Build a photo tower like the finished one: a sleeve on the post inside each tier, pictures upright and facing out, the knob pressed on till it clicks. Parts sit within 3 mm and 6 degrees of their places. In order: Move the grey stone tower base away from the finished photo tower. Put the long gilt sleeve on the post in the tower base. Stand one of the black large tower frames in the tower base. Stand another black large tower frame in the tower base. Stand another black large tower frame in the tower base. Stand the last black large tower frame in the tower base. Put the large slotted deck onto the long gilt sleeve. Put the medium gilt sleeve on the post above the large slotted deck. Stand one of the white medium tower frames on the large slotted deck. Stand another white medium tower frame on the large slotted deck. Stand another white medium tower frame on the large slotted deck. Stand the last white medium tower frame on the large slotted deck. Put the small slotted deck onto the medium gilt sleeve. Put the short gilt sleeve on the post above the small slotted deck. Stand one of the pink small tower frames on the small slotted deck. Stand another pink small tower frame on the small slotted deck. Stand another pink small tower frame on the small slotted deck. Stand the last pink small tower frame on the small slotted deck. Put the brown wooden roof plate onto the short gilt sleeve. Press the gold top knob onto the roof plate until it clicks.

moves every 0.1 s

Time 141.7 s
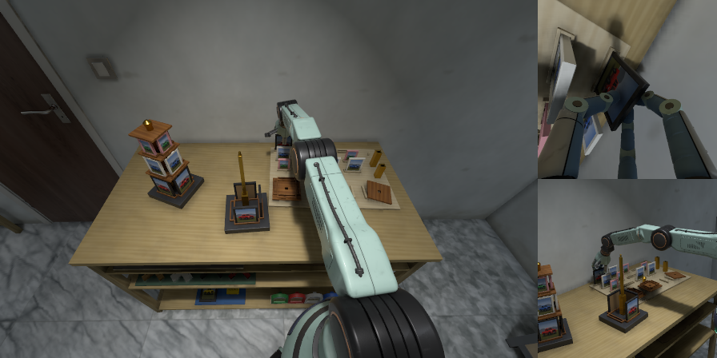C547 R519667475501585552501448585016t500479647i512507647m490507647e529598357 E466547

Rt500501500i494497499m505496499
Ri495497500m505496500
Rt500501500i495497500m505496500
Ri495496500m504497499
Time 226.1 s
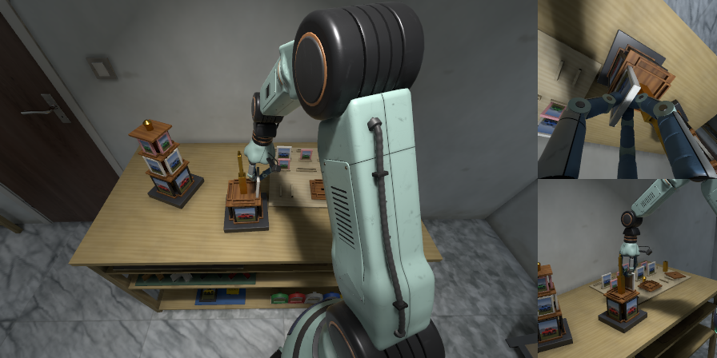C547 R490637379484599498401484496003t500483646i506502645m496503645e523524314 E466547

R498503500499499504500
R497502501499498505500
hold
R499501500
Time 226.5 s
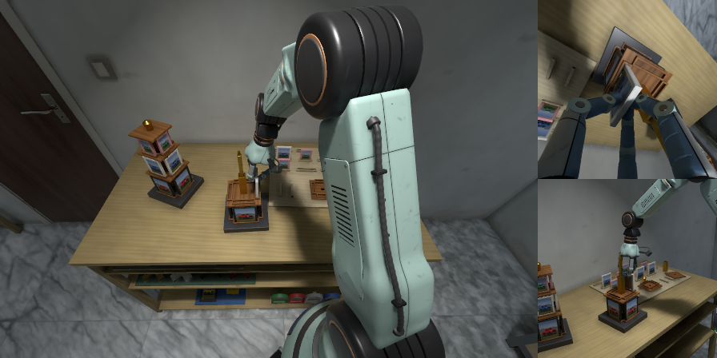C547 R489638379479598496402479494003t500483646i506503645m496503646e523524315 E466547

hold
hold
Rt500517491i479489485m521488484
Rt500506498i492496496m508495496
R500500500t500499500i501500500m499500500
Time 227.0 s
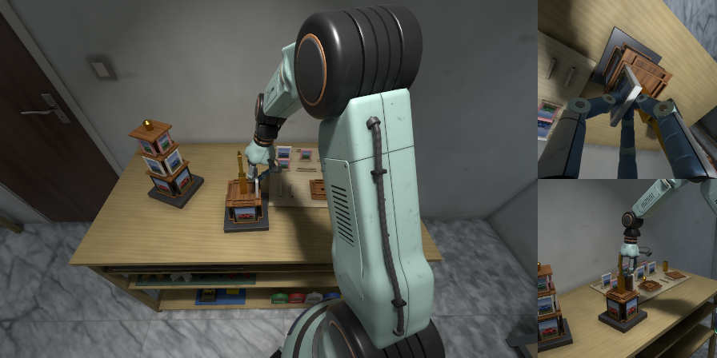C547 R489638379479598496402479494004t500483646i506503646m496503646e523524315 E466547

Rt500497500i503501500m497501500
Rt500495499i504502499m496502499
Rt500493500i509505500m489506500
Rt500493500i509505501m489506500
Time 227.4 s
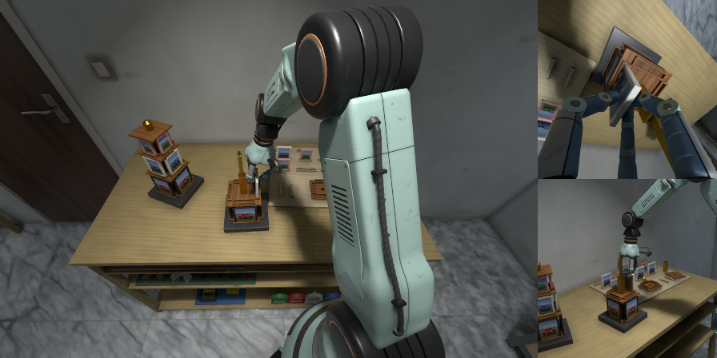C547 R489638379479598496402479494014t500478646i510505645m491506646e523524315 E466547

Rt500499500
Rt500504500i504503501
hold
Rt500504500
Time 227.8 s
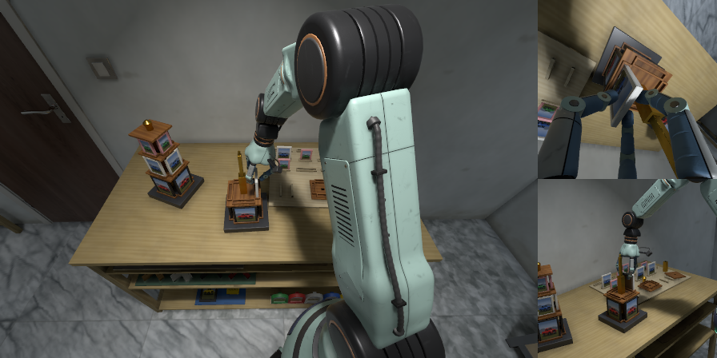C547 R489638379479598496402479494026t500478646i517510647m482510646e523524315 E466547

hold
hold
R500491500
R501482501
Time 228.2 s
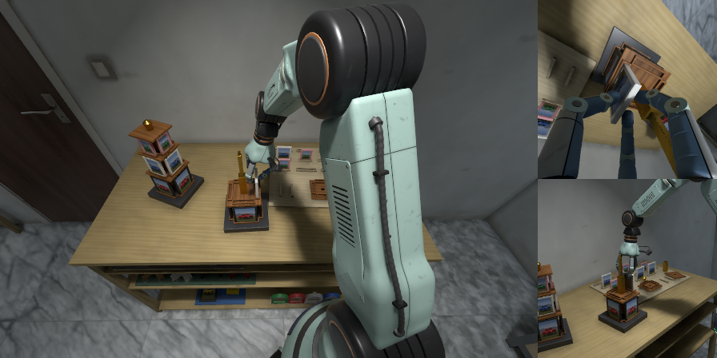C547 R489636379479598496402479494025t500480646i518510647m482511646e524524314 E466547

R506477504500501500500
R513480509500503500500
R528487520500507499500
R543496530499511498500t500496500i503502499m497501500
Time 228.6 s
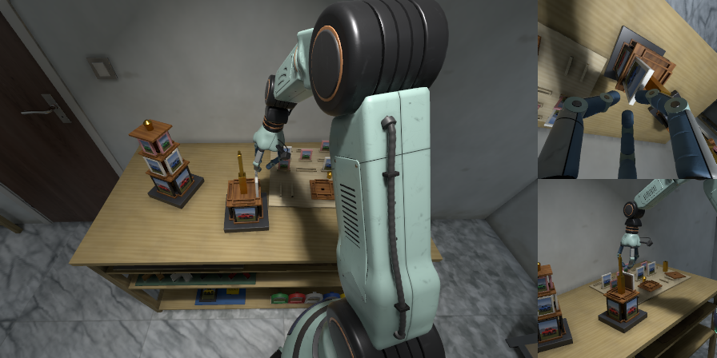C547 R498628386480598498402480502025t500480646i518510647m482511646e527522313 E466547

R551504536498517497500
R553509538499524497500i503501500
R550512536499530496500
R547514533499534496500
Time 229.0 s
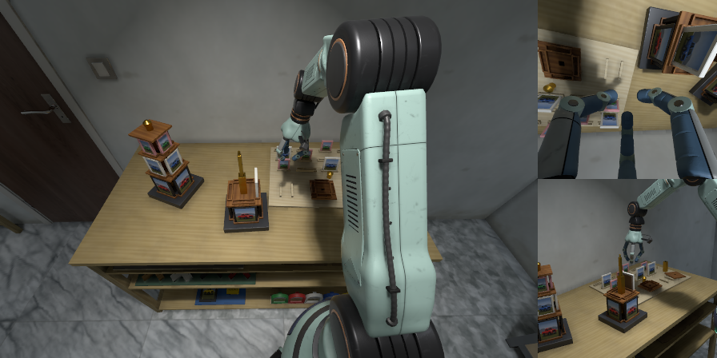C547 R520633402485599502409485539032t500476646i521512647m479512646e534528323 E466547

R543515531500536496500
R539516528501536496500
R538517528501537497500
R537518528502536498500
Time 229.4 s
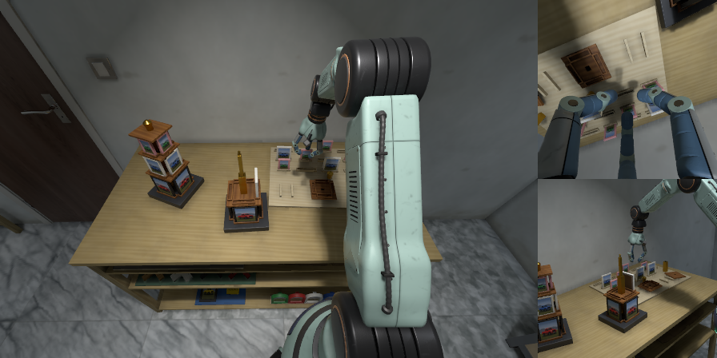C547 R538640415492599509443488581032t500476646i521512647m479512646e539535331 E466547

R541520530503536499500
R545520532504534500500
R549522534504530500500
R549523535503524500500
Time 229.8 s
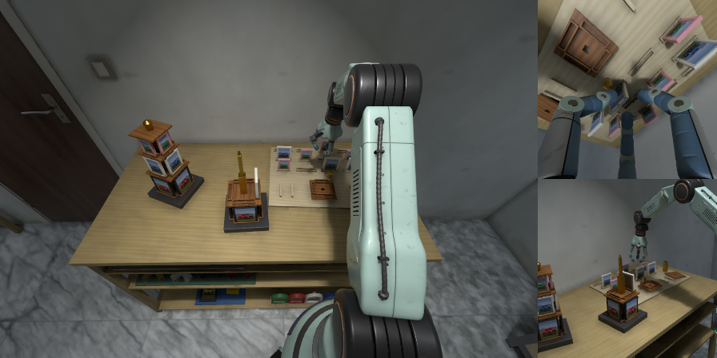C547 R558649429498599515487485598032t500476646i521512647m479512646e547547341 E466547

R543523531503516500500
R536524525502511500500
R522523516502506500500
R510522508
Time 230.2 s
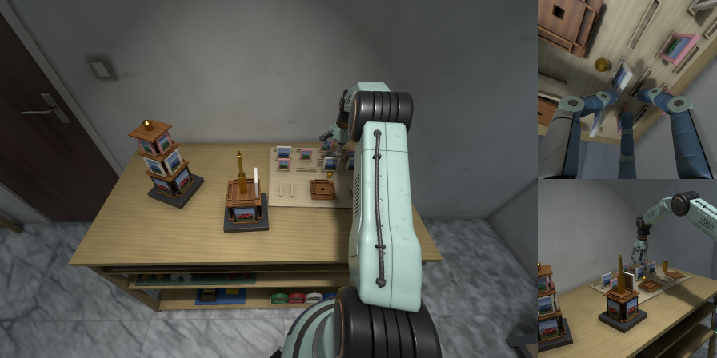C547 R571659439500598517502483598032t500476646i521512647m479512646e555562349 E466547

R504514503
R501507501500500500500
hold
hold
hold
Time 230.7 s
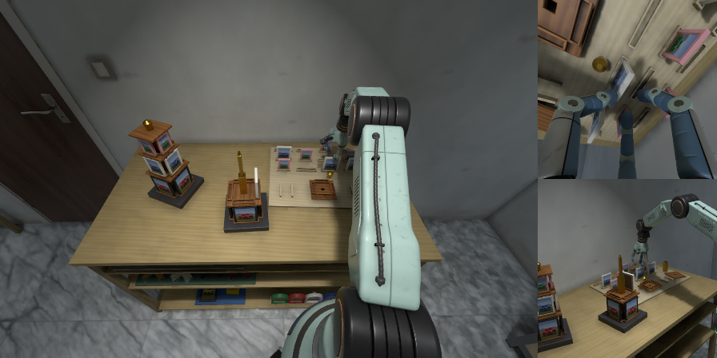C547 R572662439500598518502482598032t500476646i521512647m479512646e556565350 E466547

R499506499t500504500i495498500m504498500
R498513498500501500500
R498516498t500504500i495498500
R499515499t500504500i495497500m504498500
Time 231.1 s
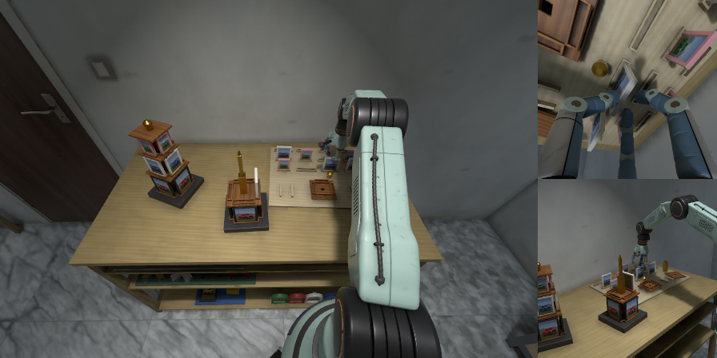C547 R572667439500598518503482598024t500480646i517510647m483510646e555567351 E466547

R500510500t500504500i495497500m504498500
Rt500504500i495497500
Rt500504500i495497499m504498500
Rt500504500i495497499m504498500
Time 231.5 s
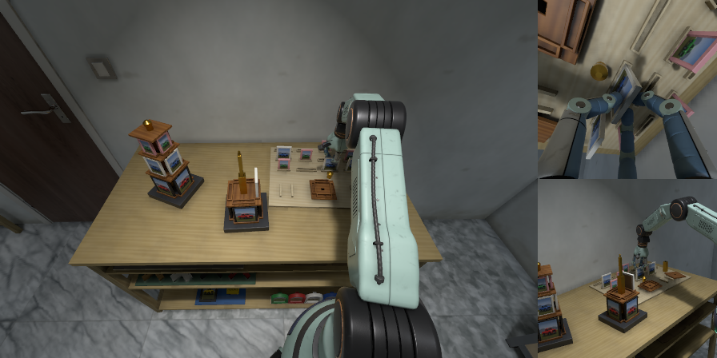C547 R572669439500598518502482598016t500483646i513507647m486508646e555568351 E466547

Rt500499500i495497500m504498500
Rm504497500
Ri495496500m505497500
R500499500i494496499m505497500
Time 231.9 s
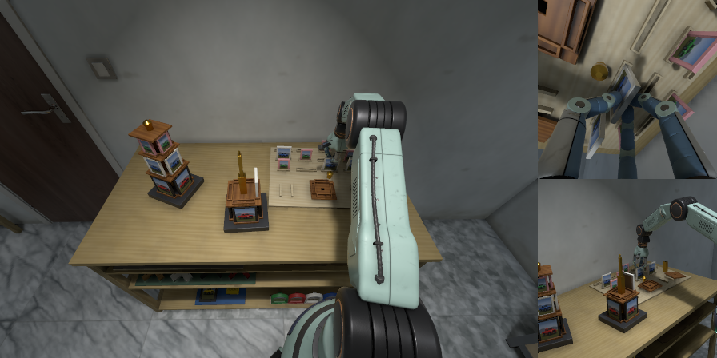C547 R572669439500598518503482598010t500482647i508505648m490506647e556568351 E466547

R500495500m505497500
R500489500t500502499i497498498m502498499
R500483500t500508497i491494494m508495495
R500480500t500513494i484490489m515491489
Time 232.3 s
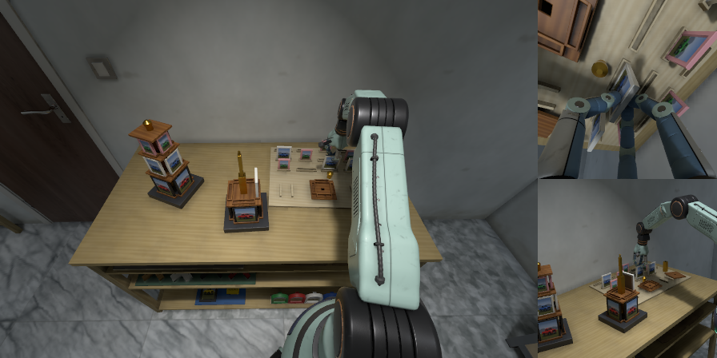C547 R572665439500598518502482598006t500482647i506504647m493504647e555565350 E466547

R500485499t500517492i480488485m519489486
R501493500
hold
R500500500
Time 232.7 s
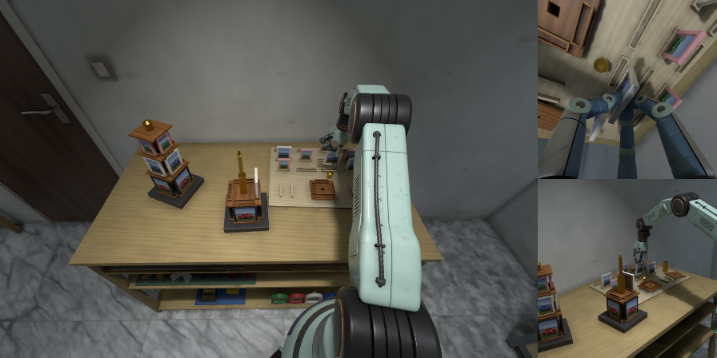C547 R572661439500598518503482598003t500483646i505503646m494503646e555563349 E466547

hold
hold
R498492499500499499500
R494483497500497499500
R481479490499491498500
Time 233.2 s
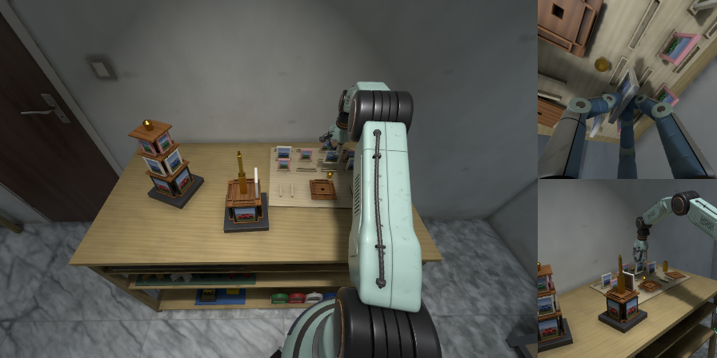C547 R570657438501598518500482598003t500483646i505503646m494503646e554561348 E466547

R467478483498485497500
R455481478497477496500
R451486477497470495500
R456490480496466495500
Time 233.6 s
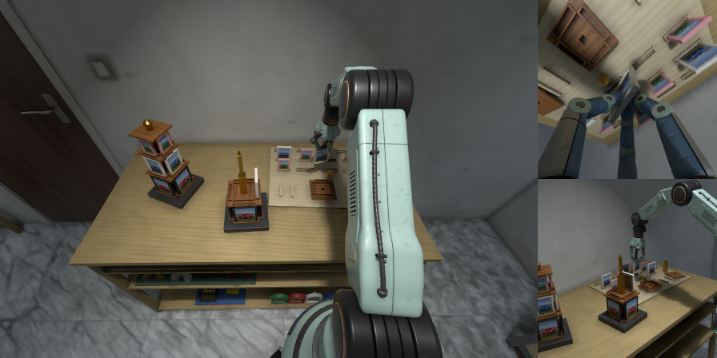C547 R553649429501599515467486593003t500483646i505503646m494503646e545548342 E466547

R462492484495465495500
R466494487495463495500
R470494489496464496500
R471494490496463497500
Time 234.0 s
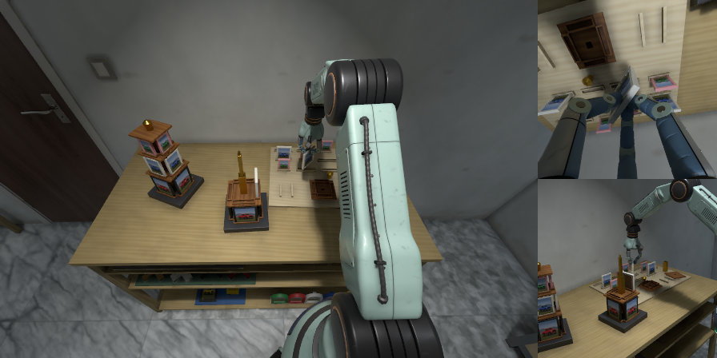C547 R538646423502600510422495563003t500483646i505503646m494503646e537544339 E466547

R473495492496463497500
R475495493496463497500
R475494493496464498500
R475494493496463499500
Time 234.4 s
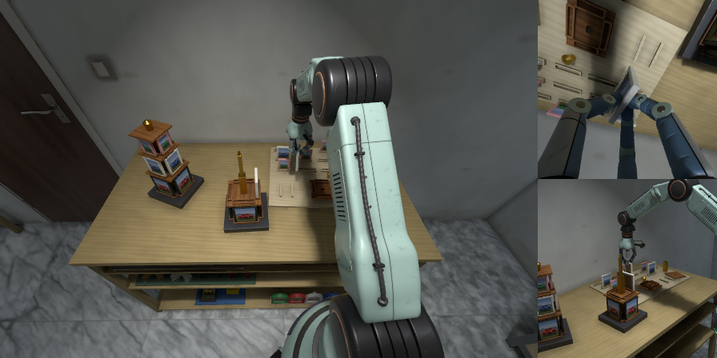C547 R527644419502600505401501512003t500483646i505503646m494503646e532543338 E466547

R475494493496463499500
R476494493496463499500
R476494492496463500500
R475493491496463501500
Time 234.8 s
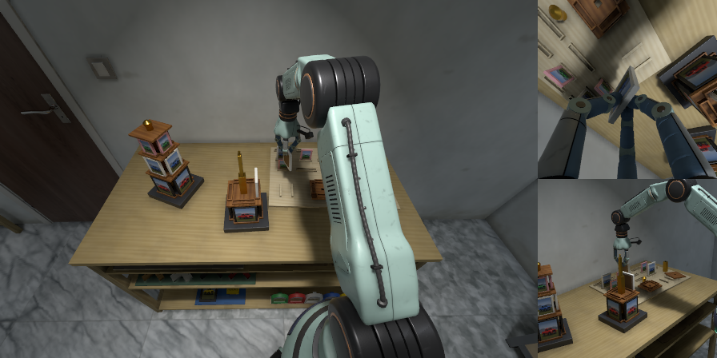C547 R516641415502600500410501457003t500483646i505503646m494503646e527543337 E466547

R475492491496464501500
R473492489496464502500
R472491486496463502500
R469489483497463503500
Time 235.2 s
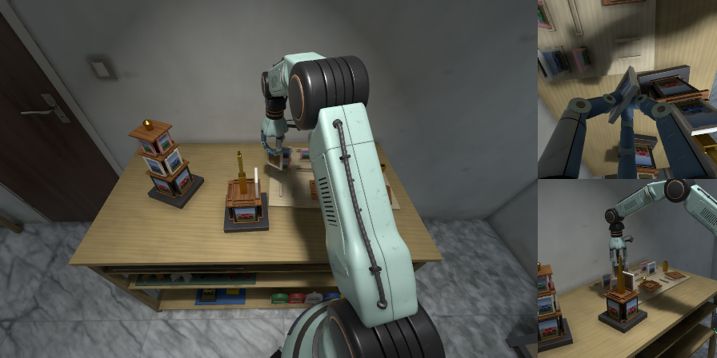C547 R506638411501600495440496420003t500483646i505503646m494503646e523543335 E466547

R466488480497464503500
R462487474496466503500
R458485470496469503500
R461488470497477503500
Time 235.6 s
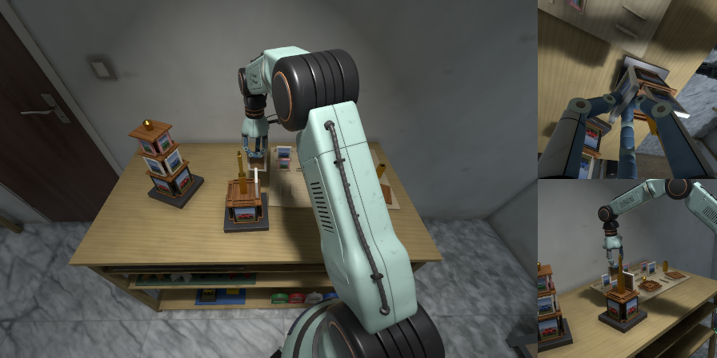C547 R488632399501599489495489401003t500483646i505503646m494503646e516539329 E466547

R468494473498485503500
R479503481499492502500
R489509490500496501500
R495509497
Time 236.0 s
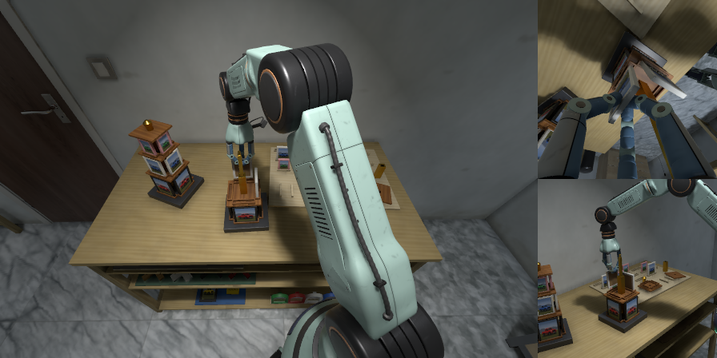C547 R478632391500599488511488401003t500483646i505503646m494503646e512536325 E466547

R499505499
hold
hold
hold
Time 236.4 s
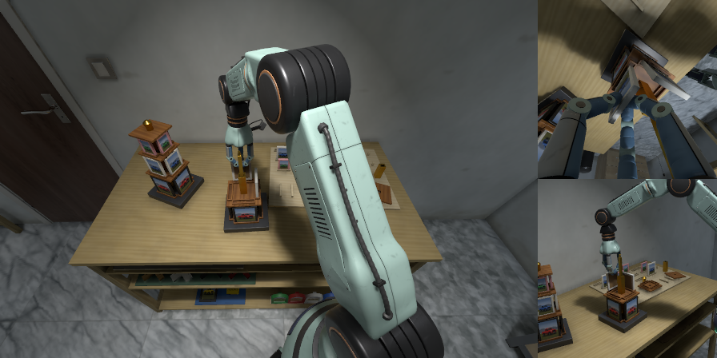C547 R477633390500599488511488401003t500483646i505503646m494503646e512537326 E466547

R501501501499500499500
R502501502498501499500
R502501502498501500500
R502502502498500500500
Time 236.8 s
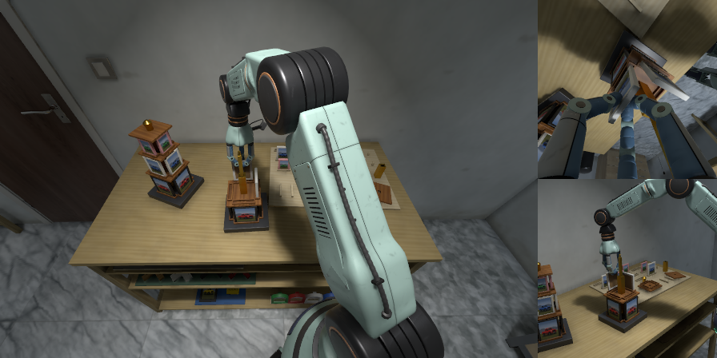C547 R478633391500599486510486401003t500483646i505503646m494503646e512538327 E466547

R501504501499500499500
R500506500
R500505498498500500500
R500504497497500500500
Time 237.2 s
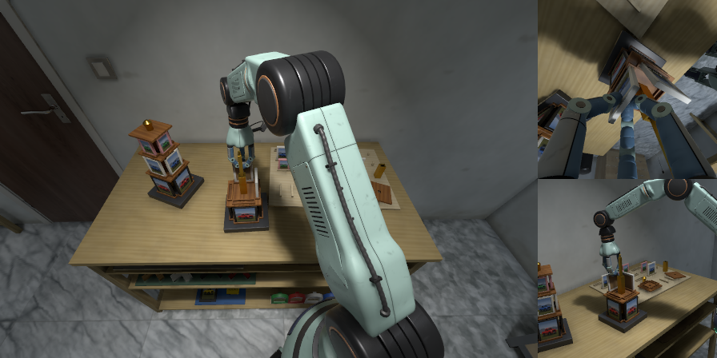C547 R478636391501599484510484402003t500483646i505503646m494503646e511539328 E466547

R501503497496501500500
R500502496494501500500
R500501497
hold
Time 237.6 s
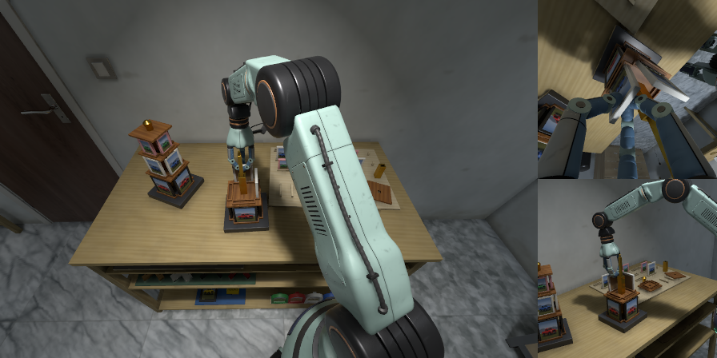C547 R478636389501597478509478403003t500484646i505503647m494504646e511542330 E466547

hold
hold
hold
R500500500t500513494i484490488m515491489
Rt500507497i495496495m505497495
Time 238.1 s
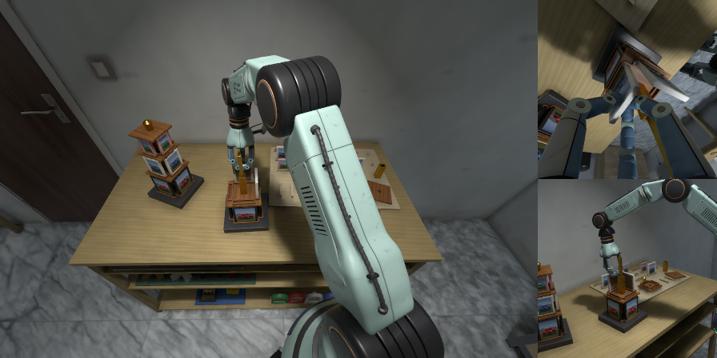C547 R478636389501597478509478403004t500484646i505504647m494504646e511541330 E466547

Rt500499499i508504499m493504499
R500500500t500496500i513506500m489506500
Rt500495500i514506500m489505501
Rt500496501i511505501m491504502
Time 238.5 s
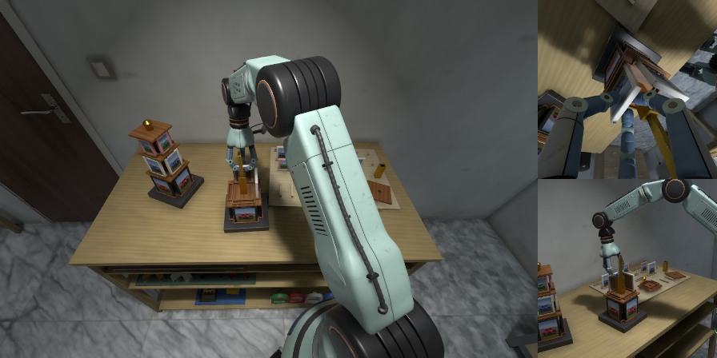C547 R478636389501597478509478403020t500481646i515509646m485509646e511542330 E466547

Rt500499501i504502501m496502501
Rm499500500
Rt500501500i499499500
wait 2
R500491500
